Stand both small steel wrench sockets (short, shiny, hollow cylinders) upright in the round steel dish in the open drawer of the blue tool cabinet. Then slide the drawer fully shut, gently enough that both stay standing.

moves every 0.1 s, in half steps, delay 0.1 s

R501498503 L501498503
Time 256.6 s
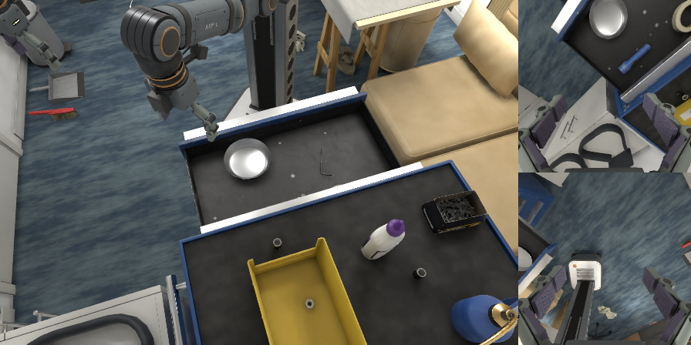C562 R359640400500600500413500549106e397612467 L454641347500600500587500451106e491612414

hold
L504502499499494502500
L509508493496486505500
L515518482495474509500
L521524471493462514500
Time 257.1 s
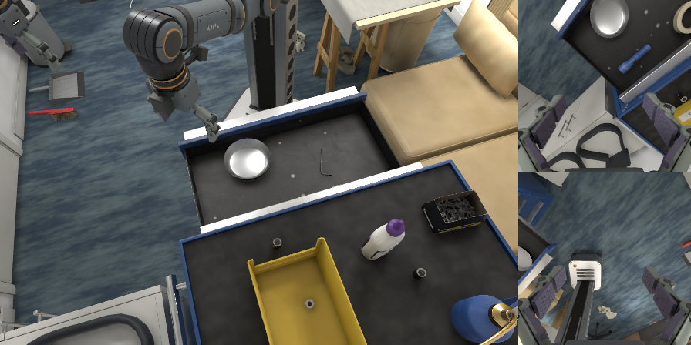C562 R359640400500600500413500549106e396611467 L455642346498600499590501457106e493613414

L527530461491448518500
L534536453489438524500
L541540447490426528500
L546538442490416535500
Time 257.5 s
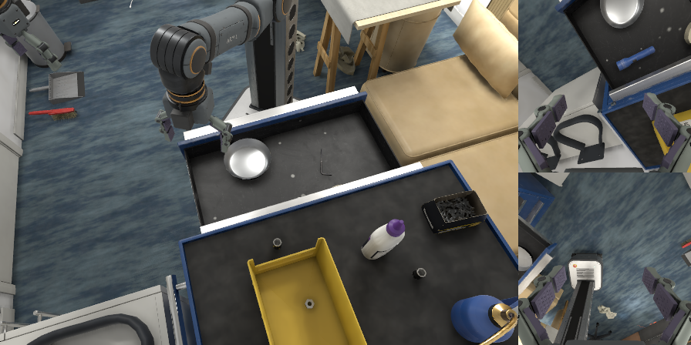C562 R359640400500600500413500549106e396611467 L460648338488599491599511488106e500617414

L552536438492408540500
L560530434494402547500
L567524433496396552500
L574516435499392557500
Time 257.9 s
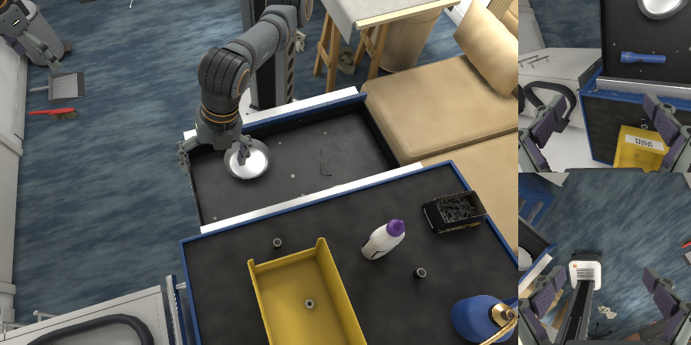C562 R359640400500600500413500549106e396611467 L467653329475595480590530532106e509621414

L577508439503392563500
L581500446508392567500
L583494452511396570500
R501498504 L583486458515400571500
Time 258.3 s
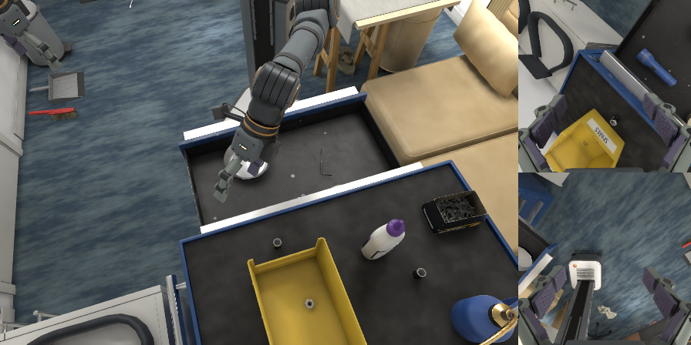C562 R359640400500600500413500549106e396611467 L481655318461583460533553578106e529626416

L579478463517406572500
R501498504 L575470470518412574500
L568466476518420573500
L564462481517428570500
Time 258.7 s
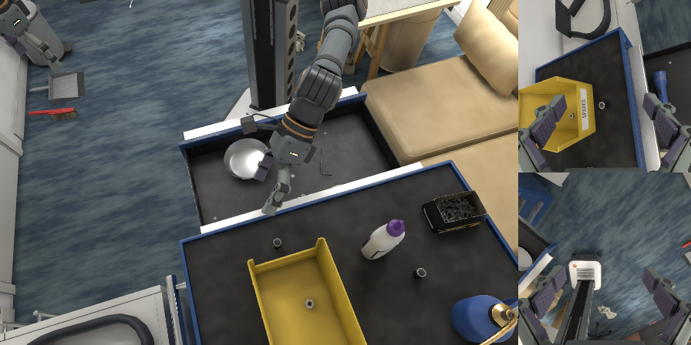C562 R359640400500600500413500549106e396611467 L492652312454571447477548585106e540626419

L557460484518436568500
L549462488515446563500
L541464492516454557500
L534468495513462547500
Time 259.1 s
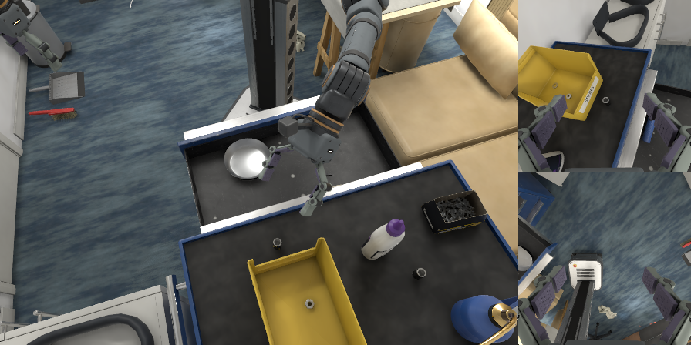C562 R359640400500600500413500549106e396611467 L502646309450558435432520570106e554624423

L527472497512470538500
L519478500509480529500
L512482502506488519500
hold
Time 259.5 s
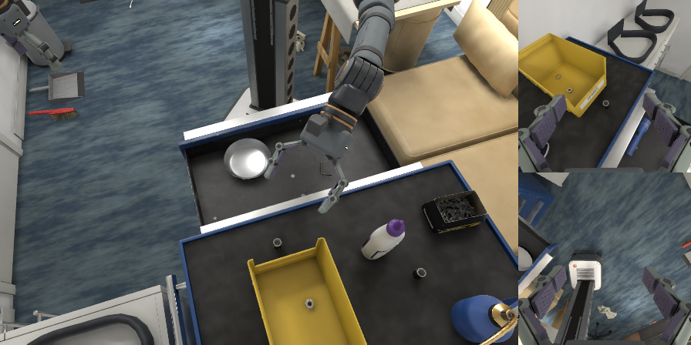C562 R359640400500600500413500549106e396611467 L506642308449552432420502560106e559622425

L503494503501496504500
hold
hold
hold
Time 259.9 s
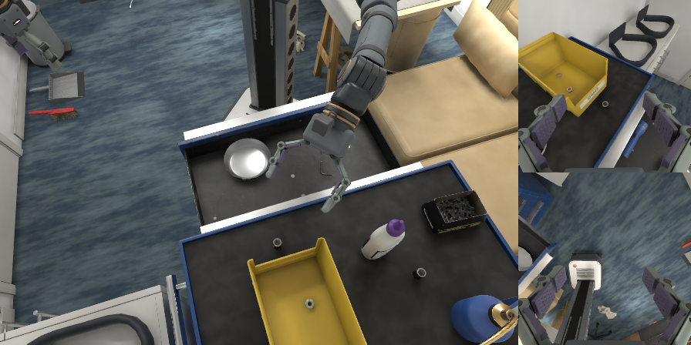C562 R359640400500600500413500549106e396611467 L507642308449552431419500559106e559622425

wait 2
L498496506
L497494508
hold
L500494506
hold
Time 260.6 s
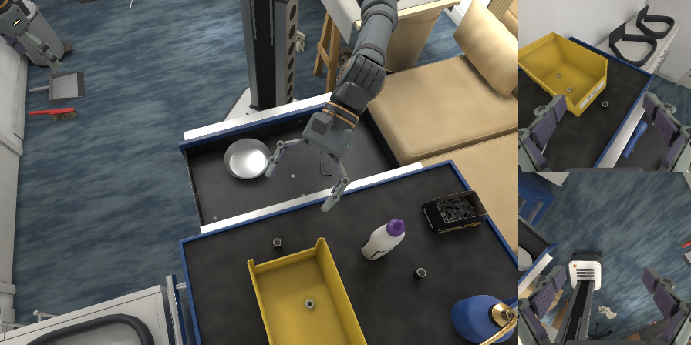C562 R359640400500600500413500549106e396611467 L506641308449552431419500559106e559622425

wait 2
R499502504 L499502504
R499514504e499510497 L499512504e492518497
R501532504e499528497 L499530504e492536497
R501550504e499546497 L501548504e492552497
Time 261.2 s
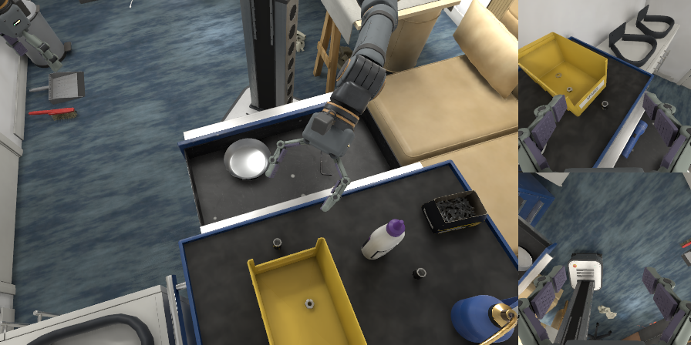C562 R359641400500600500413500549106e396613467 L506642308449552431419500559106e559624425

R501562503e500554500 L499562504e492560499
R499564502e500556500 L499564502e492562499
R499564504e500556500 L499562504e492562499
R499558504e499554497 L501554504e492560497
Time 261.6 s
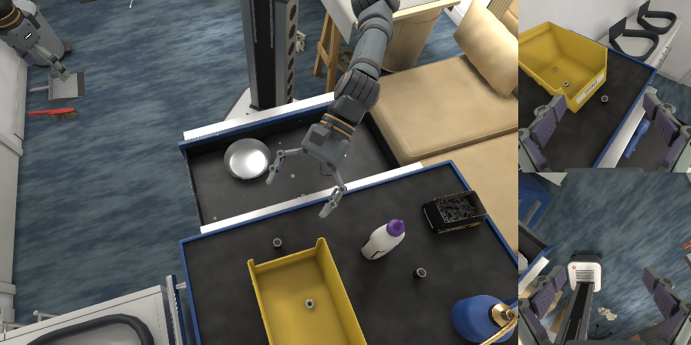C562 R359651399500600500413500549106e397623467 L506653308449552431419500559106e559634426

R500554506e499552497 L501552504e495558496
R501552504e499550497 L501550504e495556496
R501552504e499550497 L501552504e492556497
R499552504e499548497 L499550504e492556497
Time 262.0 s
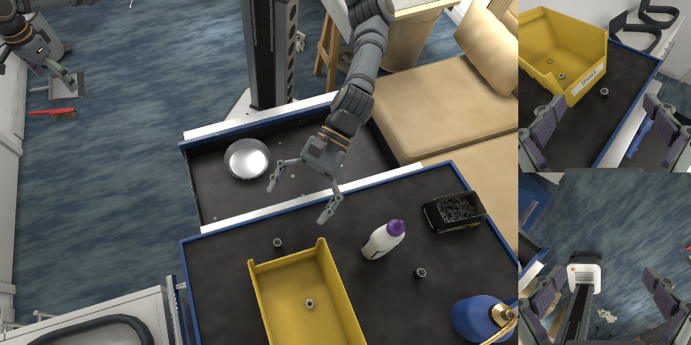C562 R359661400500600500413500549106e397632467 L506662308449552431419500559106e559643426

R499542504e498546495 L499542504e495554496
R499526504e498532495 L499526504e496540494
hold
hold
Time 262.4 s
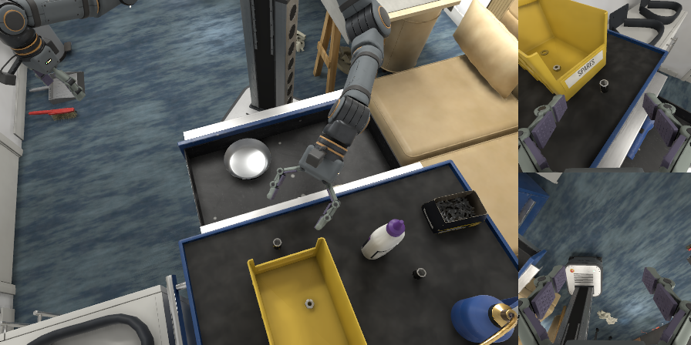C562 R359667400500600500413500549106e396639467 L506669308449552431419500559106e560649425

R501500504
hold
hold
L499498502
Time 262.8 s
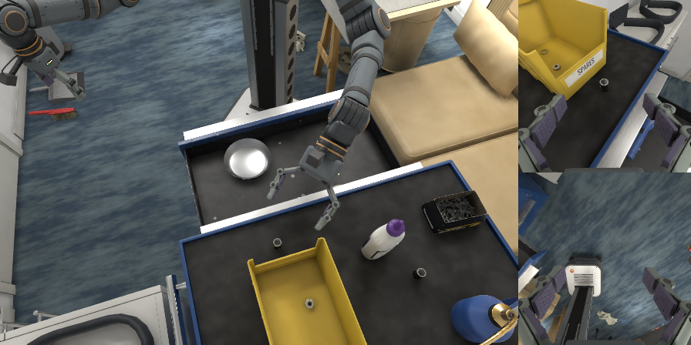C562 R359668400500600500413500549106e396639467 L506669309449552431419500559106e560650425

L499498502500500500460
L498500499500500500460
L495504496500500500460
L493506495
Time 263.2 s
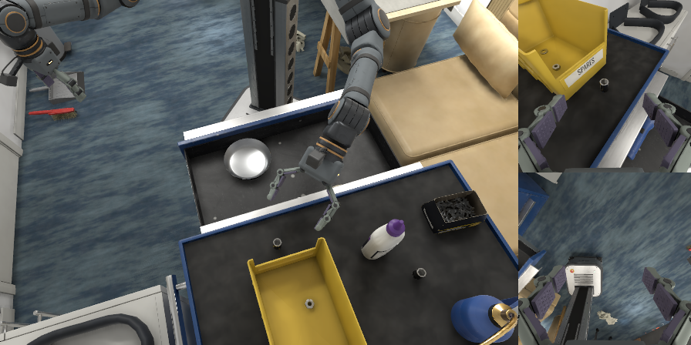C562 R359668400500600500413500549106e396639467 L506669308449552431419500559102e559650425

L492508493500500500460
L492508493498500499460
L491510490498500499463
L487516483
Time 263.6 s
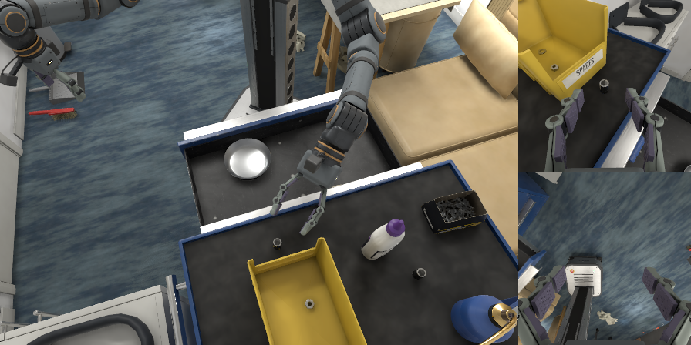C562 R359668400500600500413500549106e396639467 L505671306449552431420500559049e556651424

L481522476
L474532467
L470534466
L473530469
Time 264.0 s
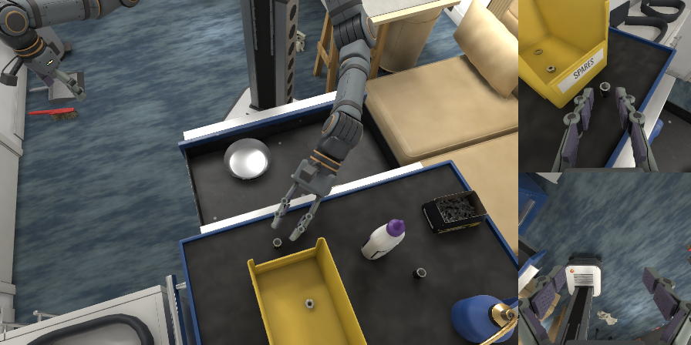C562 R359668400500600500413500549106e396639467 L502675302449551431420500559034e547652420

L480522480
L491512490
L496504499
hold
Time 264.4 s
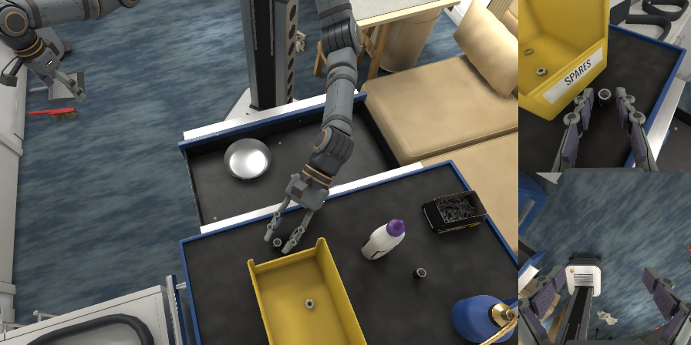C562 R359668400500600500413500549106e397639467 L499679298449552431420500559034e542652418

L499496504500500500466
L499496504
hold
hold
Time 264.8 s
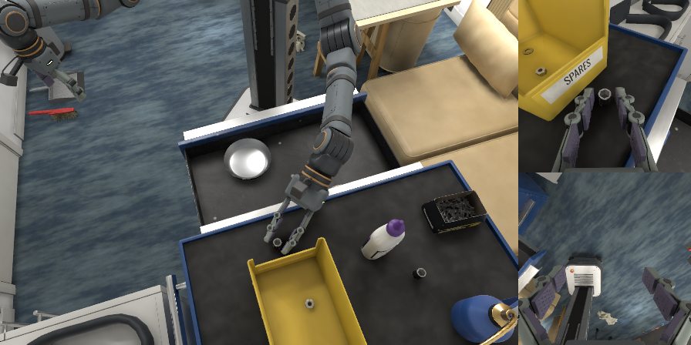C562 R359668400500600500413500549106e396639467 L499679298449552431420500559023e542652418

hold
hold
hold
hold
L503484514500506500500
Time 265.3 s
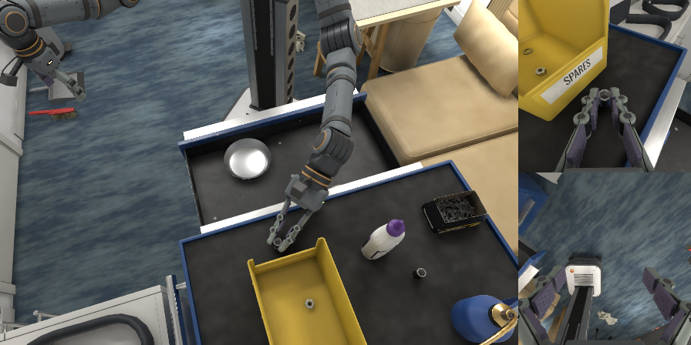C562 R359668400500600500413500549106e396639467 L499679298449552431420500559016e542652418

L507470528500512500500
L502454552500520500500
L494448576500526500500
L476456602500530500500
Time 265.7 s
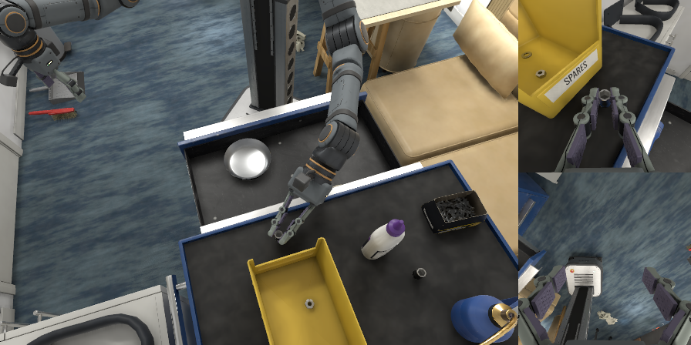C562 R359668400500600500413500549106e396639467 L499674304444552435425500566016e549652421

L459474619500530500500
L447498628499526502500
L443520628499522502500
L446538625502520501500
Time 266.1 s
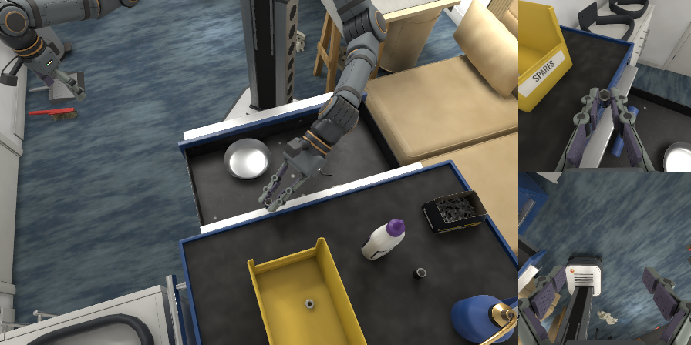C562 R359668400500600500413500549106e396639467 L492672323435551444435501576016e561653430

L449548624502518501500
L454558622502518501500
L457566618502516501500
L460572615502514501500
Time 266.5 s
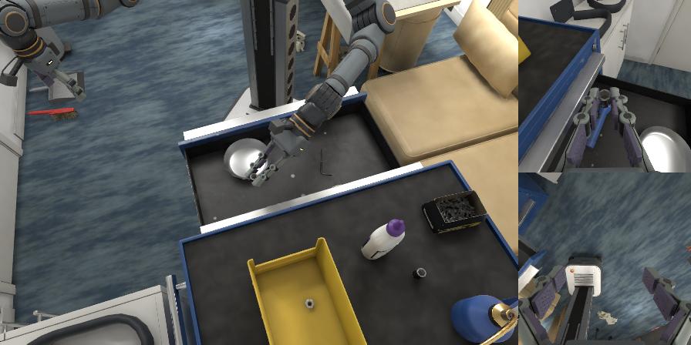C562 R359668400500600500413500549106e396639467 L485681342430552450442500581016e568655439

L462576612500514500500
L465582609500512500500
L468586607500512500500
L471590602502512501500
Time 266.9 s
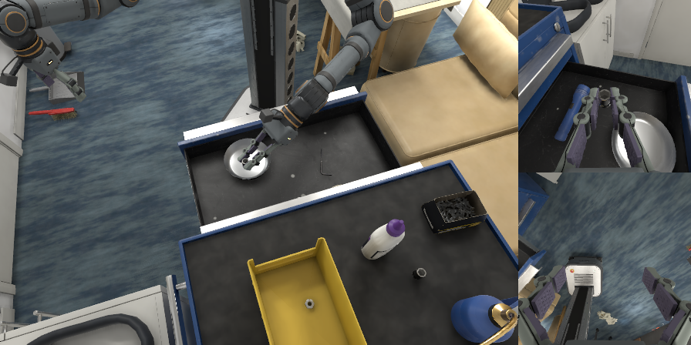C562 R359668400500600500413500549106e396639467 L480693357428552454447501585016e568658448

L475594597502512501500
L481596587500510500500
L485596576500508500500
L489582554500506500500
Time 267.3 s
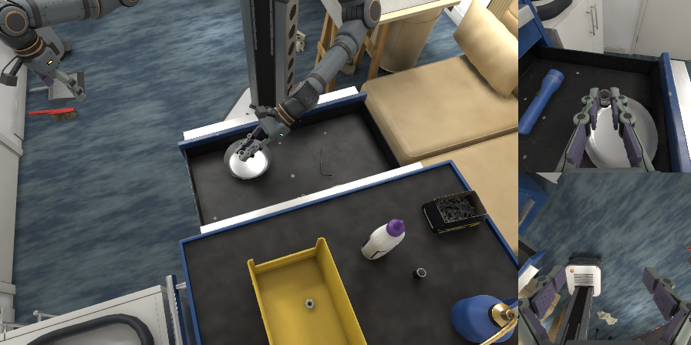C562 R359668400500600500413500549106e396639467 L476708372425551459452500588016e564665461

L494562534
L496536518
hold
hold
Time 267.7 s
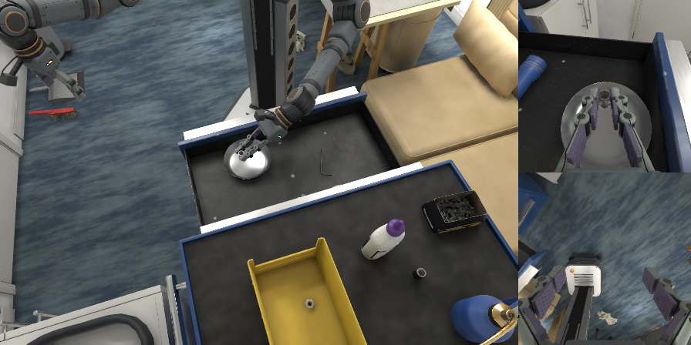C562 R359668400500600500413500549106e396639467 L474718377424551460454500589016e559669468

L501500503
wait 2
L496510501500504500500
L491526501500508500500
L490542503500510500500
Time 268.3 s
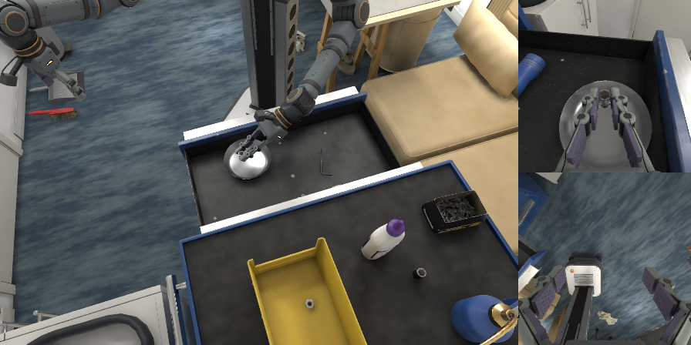C562 R359668400500600500413500549106e396639467 L474720377424552461455500589016e557670467

L492550504500508500500
L495544502
L497532501
L499516502
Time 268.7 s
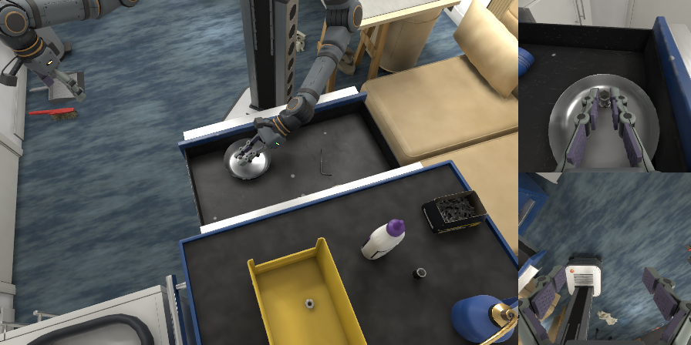C562 R359668400500600500413500549106e396639467 L473727377422551464458500591016e552673467

hold
hold
hold
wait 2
L501500503500500500522
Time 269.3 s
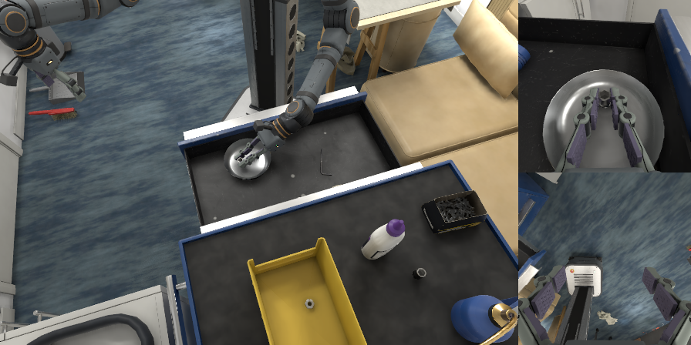C562 R359668400500600500413500549106e396639467 L473729377422551464458500591016e552673467

hold
hold
hold
hold
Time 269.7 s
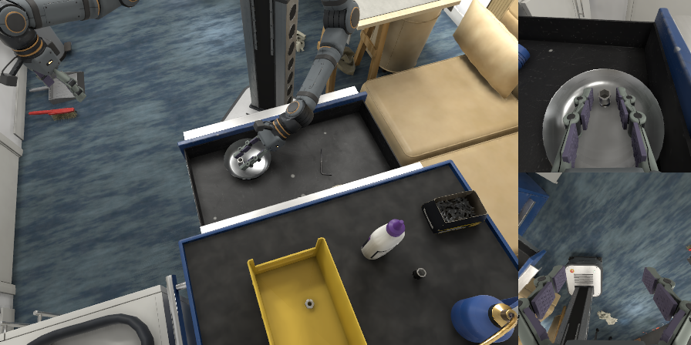C562 R359668400500600500413500549106e396639467 L473729377422552464458500591038e552673467

hold
L506490502
L515476505
L533454501
L552428491
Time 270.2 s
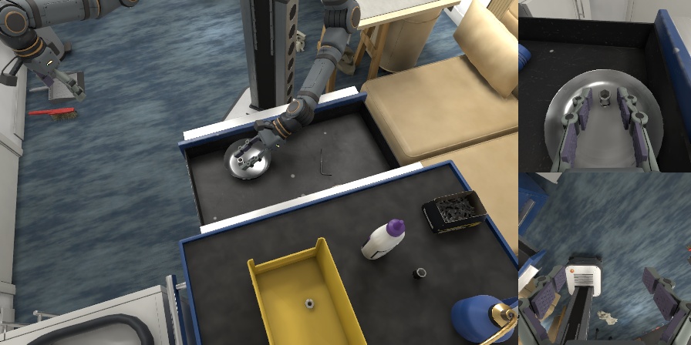C562 R359668400500600500413500549106e396639467 L474728377422552464458500591038e553672467

L561408473501498498506
L564400453
L562398433501496498510
L561400420501496498500
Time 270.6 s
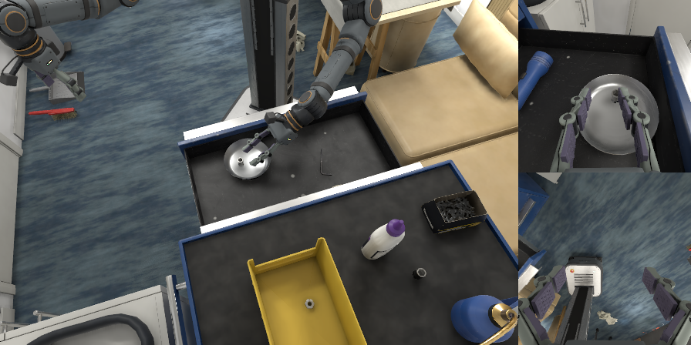C562 R359668400500600500413500549106e396639467 L484713373423553464458500591046e571660459

R499498502 L560402411501494498500
L559404407
L562406405500494500500
L564408406498494499500
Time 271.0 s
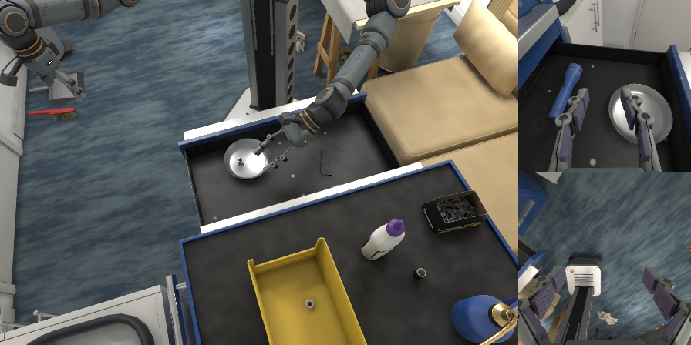C562 R359668400500600500413500549106e396639467 L494698358424554463455499590048e579646446

L567408409498494499500
L568408412499494497500
L571406415501494498500
L574406418501492498500
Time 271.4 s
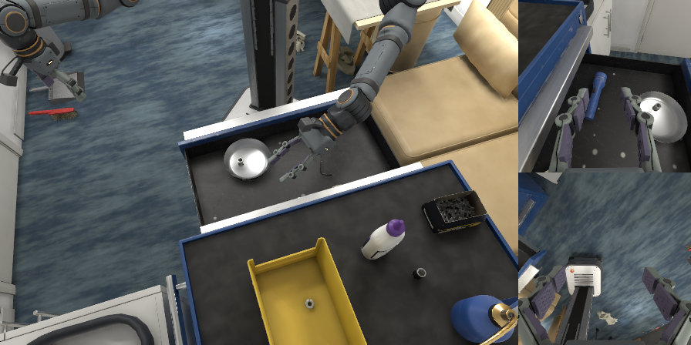C562 R359668400500600500413500549106e396639467 L503686345426554461453500588048e581638439

L577406422500490500500
L582406427498490499500
L585406431498490499500
L589404436499488497500
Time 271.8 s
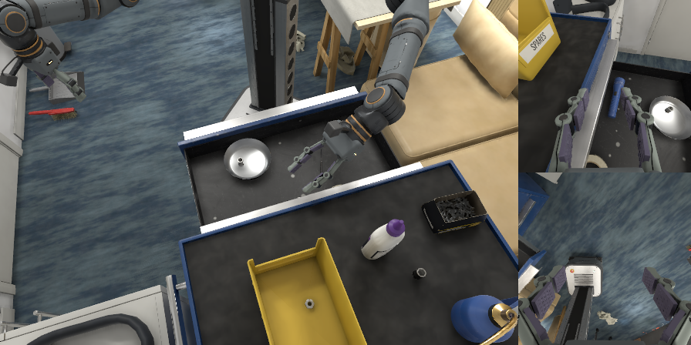C562 R359668400500600500413500549106e396639467 L515671331428555458450499586048e581630433

L591406442501486498500
L594406445501484496500
L596408447501480496500
L599410451501476496500
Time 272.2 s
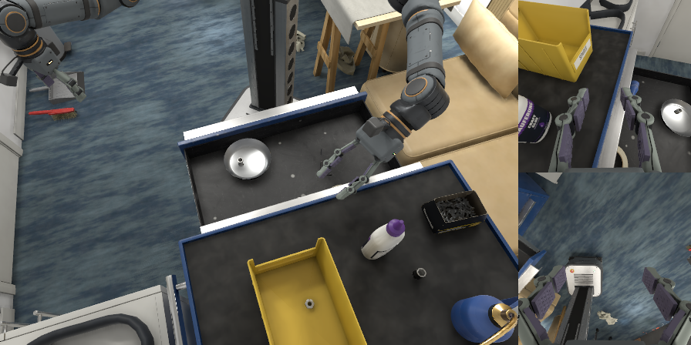C562 R359668400500600500413500549106e396639467 L532654319432556453443500582048e579625427

L600414453503468497500
L600420453504462495500
L590432456505456493500
L574450459506456494500
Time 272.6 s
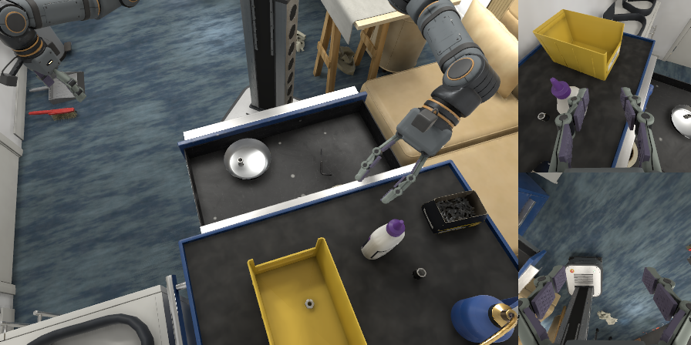C562 R359668400500600500413500549106e396639467 L548641311442559443430499571048e577622423

L555466465506458494500
L535480472504466495500
L519490483501478496500
L508496495501488498500
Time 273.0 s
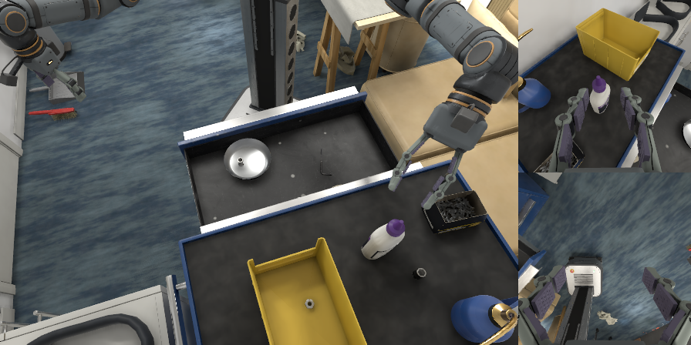C562 R359668400500600500413500549106e396639467 L557636305455562436417499556048e575621421

L502496501
hold
hold
hold
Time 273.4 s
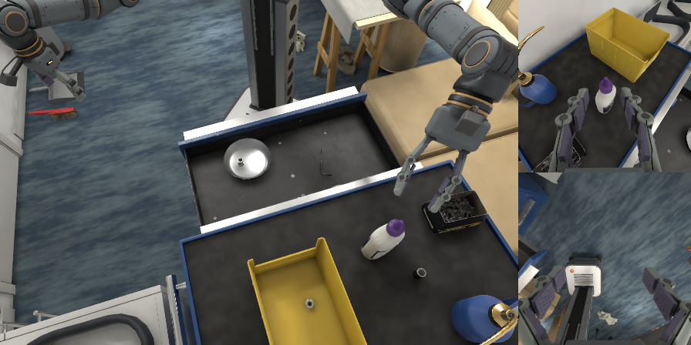C562 R359668400500600500413500549106e396639467 L558635304459563434414499552048e574622420

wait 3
L500500506
hold
hold
L498496506
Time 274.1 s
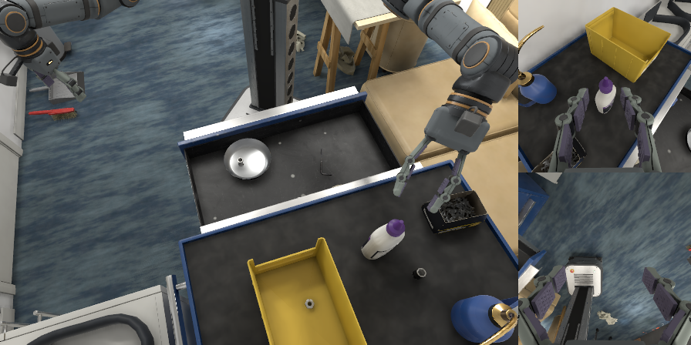C562 R359668400500600500413500549106e396639467 L558636304459563434414499552048e574622420

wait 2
L496506501
L489516494
L483530483
L476542472
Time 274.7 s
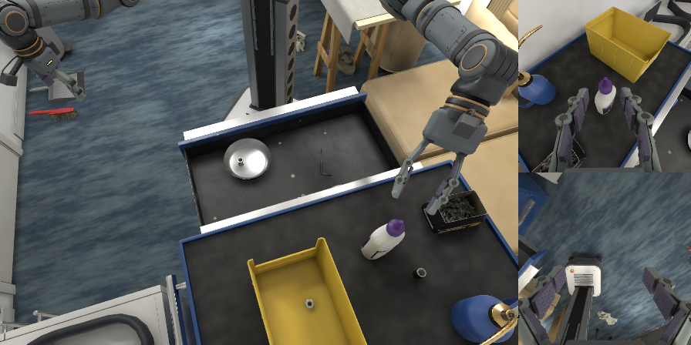C562 R359668400500600500413500549106e396639467 L557638302459563434415499552048e572623419

L472548466
L470548466499498497500
L474540472
L482528481
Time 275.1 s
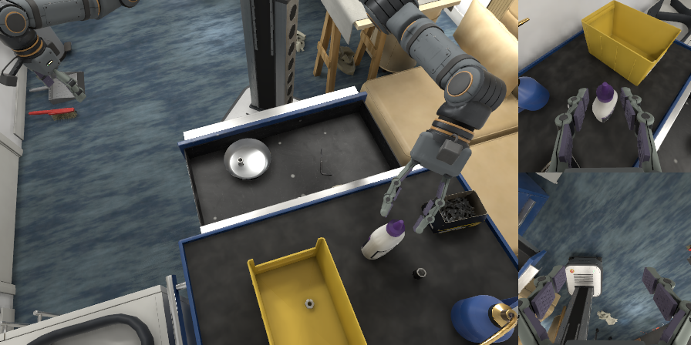C562 R359668399500600500413500549106e396639467 L553645297459563434414500552048e565626415

L490514492
L494506498500500500500
L499498504
L499498504500500500460
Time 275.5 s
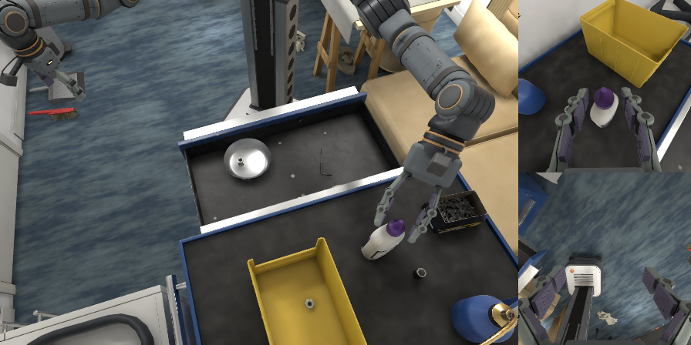C562 R359668400500600500413500549106e396639467 L552648295460563434414500552048e561627412

L498496506500500500460
L499496504500500500460
hold
L500496506498500499460
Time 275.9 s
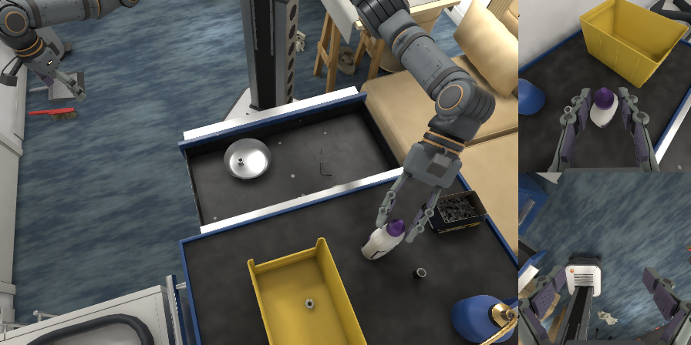C562 R359668400500600500413500549106e396639467 L552648294460563434414500552029e561627412

hold
hold
L501498504500500500500
hold
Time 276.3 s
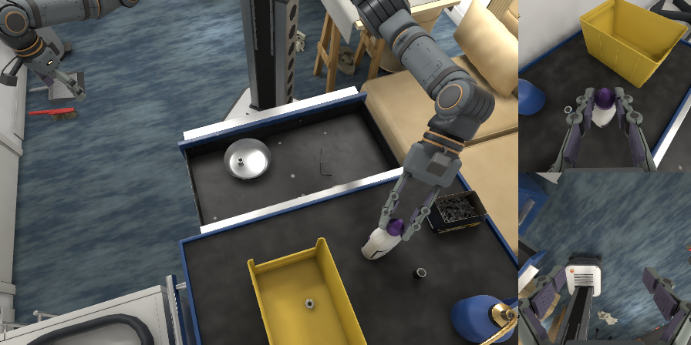C562 R359668400500600500413500549106e396639467 L552648295460563433414500552028e561628412

hold
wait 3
L496486505
L494476504
L485464501
